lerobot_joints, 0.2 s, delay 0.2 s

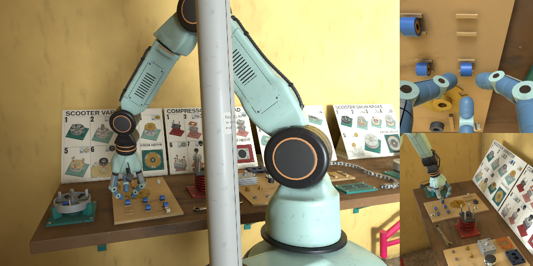R joints -37 25 112 -33 28 10, 406 267 48, 24 -3 -97, 57 81 12, 25, tips 0 -21 147, 18 10 146, -18 11 146. Torso joints 254. Base. Camera -444 421 411, 88 -42 -20, -43 -90 1
{"j1.pos": -36.8, "j2.pos": 25.5, "j3.pos": 112.1, "j4.pos": -32.6, "j5.pos": 28.4, "j6.pos": 10.0, "grip.pos": 18, "thumb_x.pos": 0.0, "thumb_y.pos": -20.6, "thumb_z.pos": 146.9, "index_x.pos": 18.1, "index_y.pos": 10.3, "index_z.pos": 146.3, "middle_x.pos": -17.9, "middle_y.pos": 10.7, "middle_z.pos": 146.3, "t1.pos": 253.6, "forward.pos": 0.0, "left.pos": 0.0, "turn_left.pos": 0.0}

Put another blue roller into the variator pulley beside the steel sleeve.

{"j1.pos": -36.6, "j2.pos": 27.4, "j3.pos": 112.2, "j4.pos": -34.8, "j5.pos": 26.7, "j6.pos": 12.9, "grip.pos": 18, "thumb_x.pos": 0.0, "thumb_y.pos": -20.5, "thumb_z.pos": 146.5, "index_x.pos": 17.9, "index_y.pos": 11.0, "index_z.pos": 146.2, "middle_x.pos": -17.6, "middle_y.pos": 10.4, "middle_z.pos": 146.3, "t1.pos": 253.6, "forward.pos": 0.0, "left.pos": 0.0, "turn_left.pos": 0.0}
